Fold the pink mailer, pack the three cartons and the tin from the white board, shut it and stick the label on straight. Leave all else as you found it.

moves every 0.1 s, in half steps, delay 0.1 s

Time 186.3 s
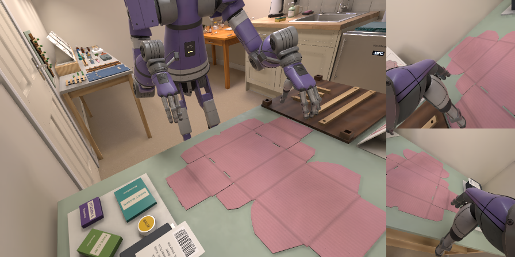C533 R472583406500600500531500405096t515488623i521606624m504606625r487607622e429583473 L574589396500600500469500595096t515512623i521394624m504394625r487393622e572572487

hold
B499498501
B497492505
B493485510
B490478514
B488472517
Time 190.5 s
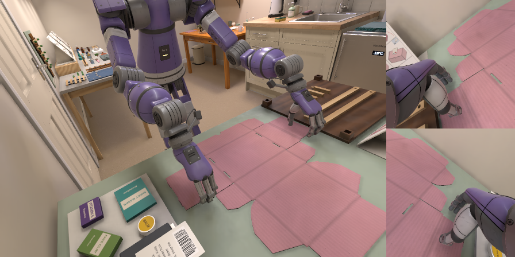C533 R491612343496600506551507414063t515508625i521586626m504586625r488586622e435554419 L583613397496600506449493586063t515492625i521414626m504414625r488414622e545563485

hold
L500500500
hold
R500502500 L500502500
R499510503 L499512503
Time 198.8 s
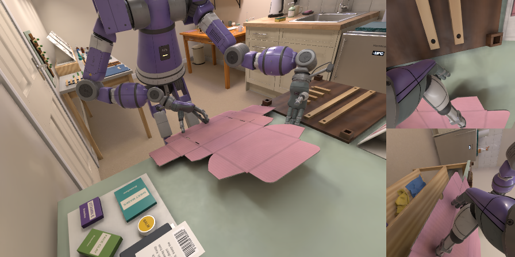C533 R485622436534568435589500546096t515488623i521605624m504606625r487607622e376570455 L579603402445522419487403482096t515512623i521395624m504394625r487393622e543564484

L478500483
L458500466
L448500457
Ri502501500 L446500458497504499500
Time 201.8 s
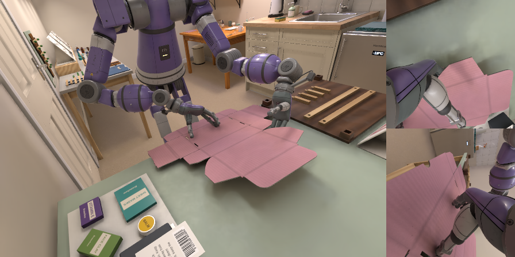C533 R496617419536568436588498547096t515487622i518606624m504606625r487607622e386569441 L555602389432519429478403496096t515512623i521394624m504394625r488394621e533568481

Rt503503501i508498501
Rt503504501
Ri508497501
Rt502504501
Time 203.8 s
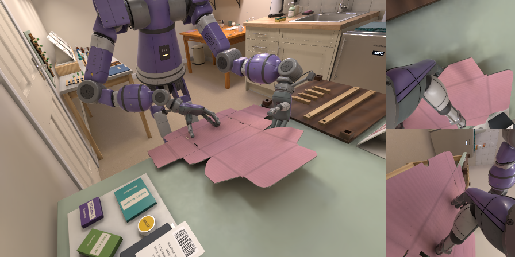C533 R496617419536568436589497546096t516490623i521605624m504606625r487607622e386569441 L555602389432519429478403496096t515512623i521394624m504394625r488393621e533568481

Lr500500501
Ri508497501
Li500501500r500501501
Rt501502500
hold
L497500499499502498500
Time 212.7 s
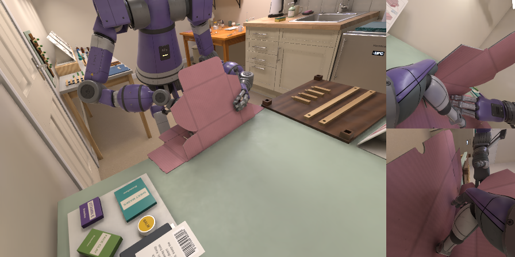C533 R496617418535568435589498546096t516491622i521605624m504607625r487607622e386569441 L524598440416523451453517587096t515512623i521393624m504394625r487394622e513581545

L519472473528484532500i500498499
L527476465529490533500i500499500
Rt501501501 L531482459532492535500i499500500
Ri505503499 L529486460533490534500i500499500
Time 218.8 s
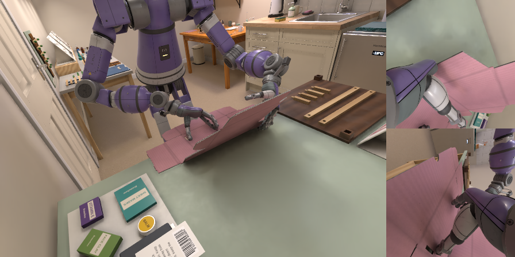C533 R494618415535567435589498546096t515490623i521606624m504607625r487607622e384568440 L543592400417512446461418541096t515512623i521394624m504394625r488393621e544572506

hold
Ri509501499 L490496513487506495500
L481494527474512489500
L479492537466514486500
Ri509502499 L480492536465512484500r500501500
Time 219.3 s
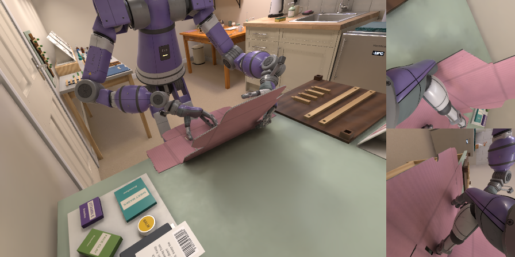C533 R494617415535567435589498546096t515490623i521606624m504607625r487607622e384568440 L541591403415510449460425553096t515512623i521394624m504394625r488393621e543574510

L482494535465512484500
Ri509503498 L483496537465512484500
L483498537466512481500
Ri509504498 L483500537466512481500i501499500r499500501
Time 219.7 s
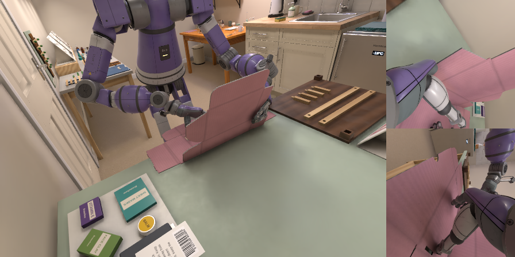C533 R494617415535567435589498546096t515490623i521606624m504607625r487607622e384568440 L537590411411509454457447573096t515512623i521394624m504394625r488394621e538577519

L483502537468512481500
Rt503502501 L484506535468512481500
Ri509504498 L482508535467510479500
Ri509505498 L482512535467508477500r500500499
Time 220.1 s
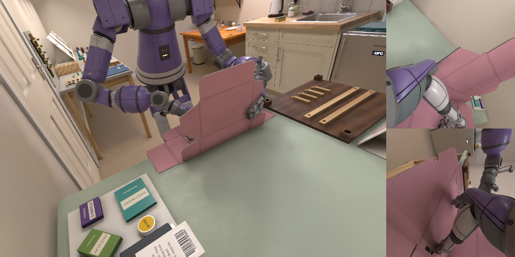C533 R494617415535567435589498546096t515491623i521606624m504607625r487607622e384568440 L533591419409511460458472586096t515512623i522393624m504394625r487393622e533579526

Ri509505497 L480514536469506476500
L480518536469506476500i499501500
L481520538470508475500r501500500
Rt504501500 L477526540470508474500
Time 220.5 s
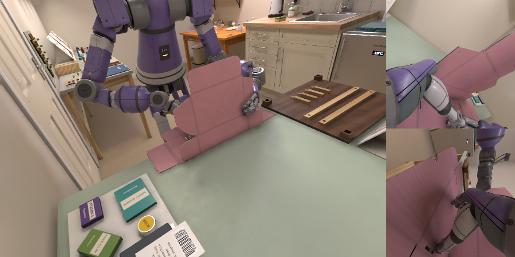C533 R494617415536567435589498546096t515491623i522607624m504607625r487607622e384568440 L530594427410517460459500591096t515512623i521393624m504394625r487392621e526581531

Ri509505497 L477530540471508473500i499501501
L479536539471510473500m500501501r500502501
Ri508505497 L482540535472512475500
L484540530473510477500r500503501
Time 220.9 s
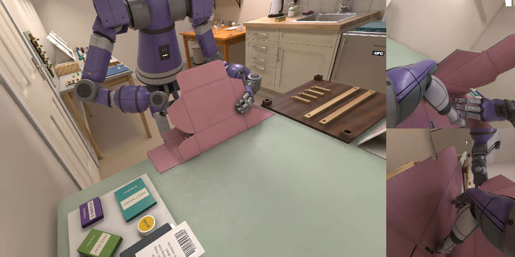C533 R494617416536567436588497547096t515492623i523607624m504607625r487607622e384567440 L526601435412525460467527590096t515512623i520394624m504393625r488391621e519582534

L489526520484506483500i500501500
Ri507505497 L494512507r499504501
Li501499500r499505502
Ri506505497 L497504499502502499500m499502500
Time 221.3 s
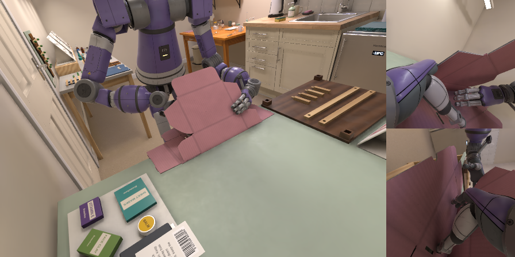C533 R494617416536568436588497547096t515492623i523608623m504607625r487607622e384567440 L525605439413528460472539588096t515512623i520395624m504393625r488391621e517583533

Lr499505502
L497502499
Ri505505497 Lr499505501
hold
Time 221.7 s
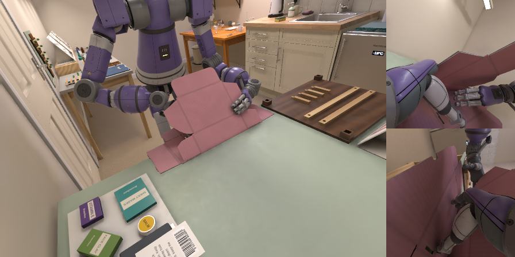C533 R494617416536568436588498547096t515492623i523608623m504607625r487607622e384567440 L525605439413528460473540588096t515512623i521394624m504394625r488392622e517583533

Lr499505501
hold
Rt505501500i505505497
Ri505505497
Ri505504497 Lm501500500
Rt505501501
Ri504504498 Lr500505501
hold
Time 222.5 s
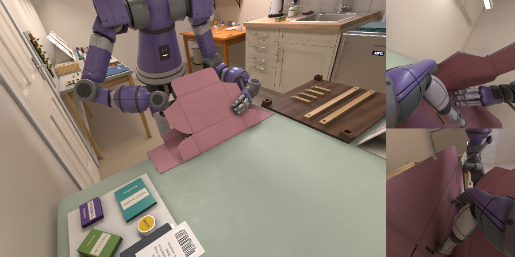C533 R494617416536568436588498547096t515492623i522608623m504607625r487607622e384567440 L525605439413528460473540588096t515512623i521394624m504394625r487393621e517583533

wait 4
Ri504504498
hold
Rt506500500
hold
Rt505500500i504503498 Lr499505502
hold
hold
hold
Rt504501500
hold
hold
Ri505503498
Lr500506501
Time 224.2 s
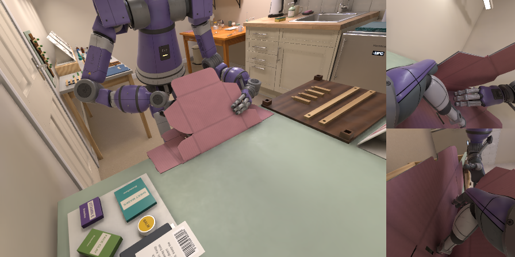C533 R494618416536568436588498547096t515491623i521608623m504607625r487607622e384567440 L525605439413528460473540588096t515512623i521394624m504394625r487393622e517583533

hold
Re507516521
Re508530546 Lr500505501
Re511538563
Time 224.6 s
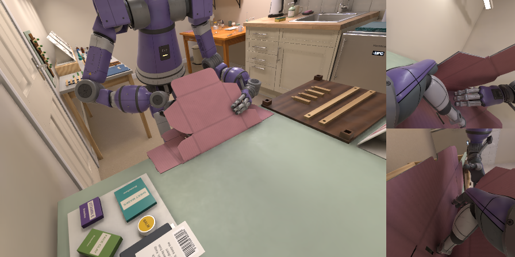C533 R494618416536568436588498547096t515491623i521608623m504607625r487607622e384568441 L525605439413528460473540588096t515512623i521394624m504394625r488394622e517583533

Ri505503498e516540571 Lr500504501
Ri505503498e521540576
R499512498i505502498e528540579
Re534538583
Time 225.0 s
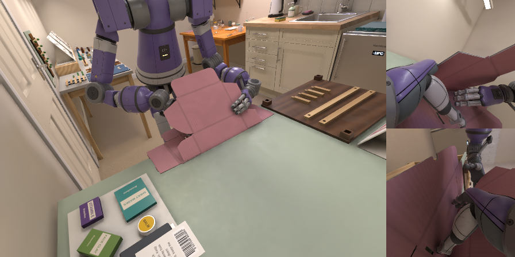C533 R494618416536568436588498547096t515491623i521608623m504607625r487607622e386575454 L525605439413528460473540588096t515512623i521394624m504394625r488394622e517583533

Re542534586
Re552530589
Ri504502499e562526593 Lr499503501
Re569522588
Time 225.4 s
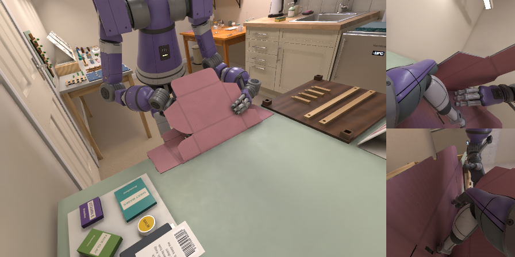C533 R494618416536568436588498547096t515492623i522609623m504607625r487607622e393581470 L525605439413528460473540588096t515512623i521394624m504394625r488394622e517583533

hold
R499514498500502504500i504501499e525504524
hold
Ri504501499
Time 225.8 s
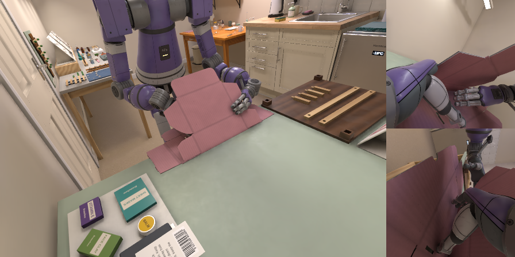C533 R494618416535568436588498547096t515492623i521609623m504607625r487607622e401584481 L525605439413528460473540588096t515512623i521394624m504394625r487393622e517583533

hold
Ri504500499
hold
Rt502510503i502495501m500496500r500497500 L498500496505500502500t500495502i500503501m500504500r500502500
Rt501511502i500489502m500490500r500491500 L500486489515494511500t500493502i500502500m500501500r500501500
Ri500485502m500487500r500489500 L502472480525488518500t500489503i500504501m500502500
R501512497t502506500i501486502m500488500r500489500 L508464473529486523500t500484503i500505502m500503501r500503501
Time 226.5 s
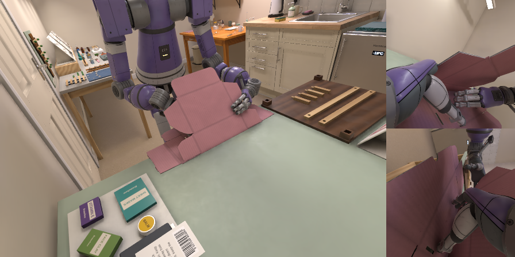C533 R494618416535568436588498547095t513495624i520609623m504603625r488603622e401584482 L525604438412527460470535589096t515509624i521396625m504396625r488393621e517583534

Rt502504500m500494500r500496500 L512466467530488525500t500502499i500502500m499504500r500506500
Ri503488502m500497500r500496500 L518470460530490525500i500501500r500507500
Ri503488502 L522474454526492522500
Ri503492503 L528484447519494516500r500504500
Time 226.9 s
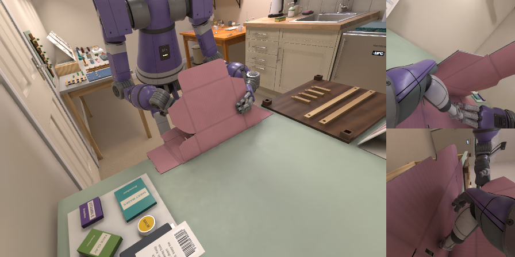C533 R494618416535568436589498547082t513500624i518603623m504592625r488593622e402584482 L527597432412520457459511590089t515504625i521400625m504399625r488398621e520582535

Rt503514501i503486503m500496500 L532492441512496508500t500501500r500501500
Rt503523500i503481503m500493500 L537498437506498504500r500498500
Rt503522500 L546500449
Rt503511500i503483502m500498500 L565496484
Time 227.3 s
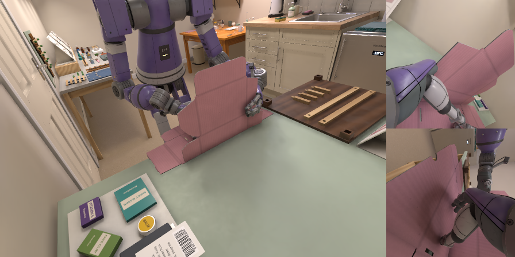C533 R494618416535568435589498546069t512510625i517600624m504588625r488591622e402584482 L534594421411517457456499590093t515507624i521399625m504399625r488400621e527581526

Rt503498500i503486501m500501500 L583490524
Rt502492500i503489501m500503500 L594486550
Rt502490500i504491501m500503500 L589486554499502498500
Rt502490500i504493501m500503500 L567484548498508490500
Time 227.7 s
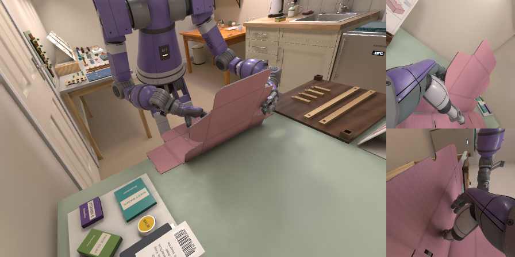C533 R494618416535568435589498546057t513518624i517594625m504586625r488591622e402584482 L550592423412517456456499590093t515507624i521399625m504399625r487399621e536578523

R495508498t502492500i504494501 L543484541496514480500
R491492504t502494500i504494501e490498496 L510484530494522470500
R483476516499500507500t502495500m500501500e474496500 L488480524491530463500
R463478546495500509500t501495500i502498500m500502500 L476480521492532460500
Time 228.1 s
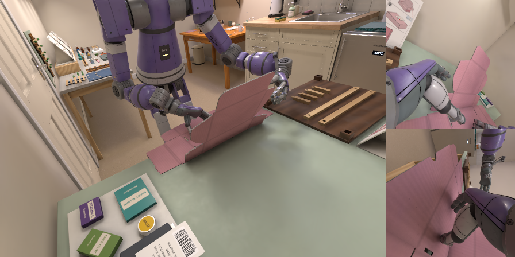C533 R493617416535568435589499546068t514508624i519592625m504589625r488591622e401584482 L560590432411528464465506593093t515507624i521399625m504399625r487399621e544574525

R440490570492502512500 L475480523491532458500
R429500584493502514500 L473480524490532459500
R427502584493502514500t500499500e440458592 L472482522490532459500
R427504584491502515500e442446595 L472484520492532460500
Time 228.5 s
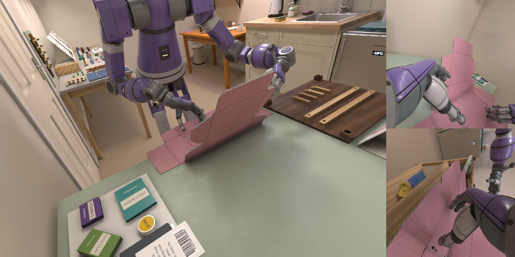C533 R482614428529568432589507545072t515503624i521590625m504591625r488591622e390580492 L555586438416552482491520598093t515507624i521399625m504399625r487399621e548570527

R430506581490502513500e446440589 L469488515492532460500
R435520574489500511500e445438570 L461496501490532459500
R450542557490500506500e450450536 L451510486490532461500
R475566528487500501500 L443520467490532461500
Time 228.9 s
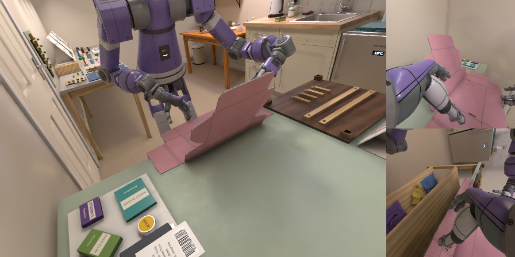C533 R467616445522565428588519544072t515503624i521590625m504591625r488591622e378568510 L548585441433574495520524595093t515507624i521399625m504399625r487399621e552568528

R496578502488498496500 L434530456491532458500
R516552472492498497500 L433532452492530460500
R524522458 L431532453490530459500
R517504469 L431534453490530459500
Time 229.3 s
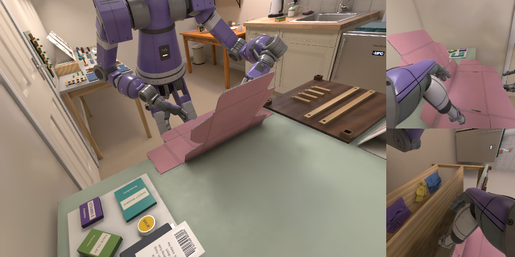C533 R465628446523559423588521543072t515503624i521590625m504591625r488591622e375567508 L536591433457590503548520585093t515507624i521399625m504399625r488399621e552568520

L431536453490532459500
L431534453490532461500
R500500500 L438538459490528465500
L455550471493520473500
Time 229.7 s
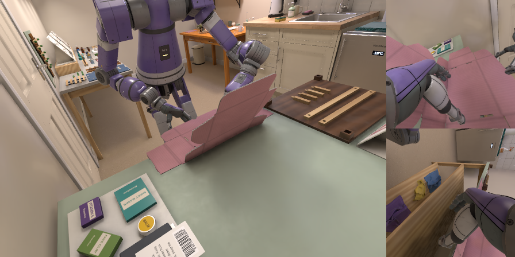C533 R468629443523559423588521543072t515503624i521590625m504591625r488591622e377570505 L523598423486599503570508571093t515507624i521399625m504399625r488399621e549569508

L476560484496510484500
L491564493498504494500
L497566499
L498556501
